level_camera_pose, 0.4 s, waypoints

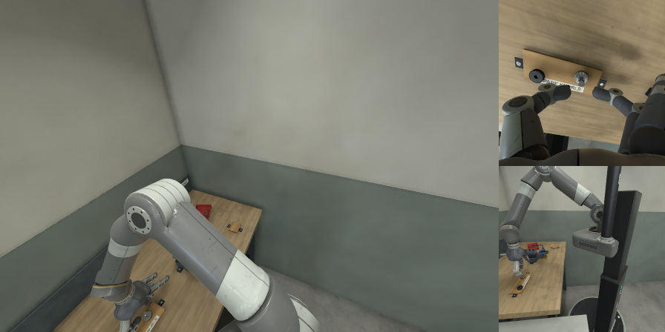R -429 868 227, 0 100 0, 14 0 99, 35, tips 0 -30 157, 30 125 157, 0 28 160, -30 122 159. Base. Camera 938, 0 56 83, 100 0 0
R393717307500600500514500599035t500500500i500500500m500500500r500500500 B500500500

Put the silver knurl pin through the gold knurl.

R393718307500600500514500599030t500504500m500496500r500502498
